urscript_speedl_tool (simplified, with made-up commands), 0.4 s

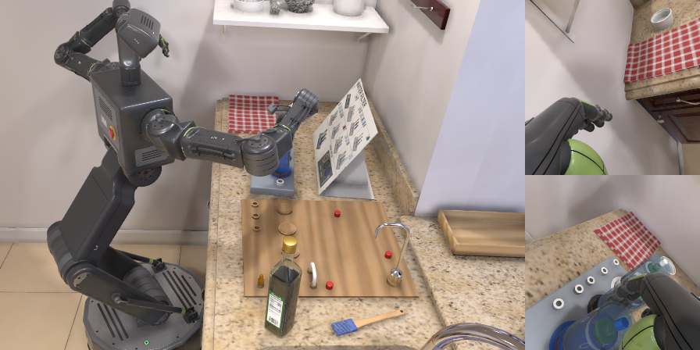R 130 861 1458, -1 100 -1, -29 1 96, 66, tips 14 6 125, 23 87 126, 6 87 126, -10 41 66, -21 40 59. L -388 771 1907, 1 100 0, -83 0 -55, 96, tips 15 12 123, 21 -106 124, 4 -106 125, -13 -107 122, -28 -104 102. Base. Camera 1022, 4 57 82, 100 -7 0

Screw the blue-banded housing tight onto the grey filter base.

right: speedl(in_tool([-0.002, 0.003, 0.000, -0.01, 0.00, -1.09]), a=5)
right: rq_move(79)
right: set_thumb([0.000, 0.000, 0.000])
right: set_index([0.000, 0.000, 0.000])
right: set_middle([0.000, 0.000, 0.000])
right: set_ring([0.000, 0.000, 0.000])
right: set_little([0.000, 0.000, 0.000])
left: speedl(in_tool([-0.001, -0.003, 0.001, 0.00, 0.00, 0.00]), a=5)
left: rq_move(0)
left: set_thumb([0.000, 0.000, 0.000])
left: set_index([0.000, 0.000, 0.000])
left: set_middle([0.000, 0.000, 0.000])
left: set_ring([0.000, 0.000, 0.000])
left: set_little([0.000, 0.000, 0.000])
set_base([0.000, 0.000, 0.000])
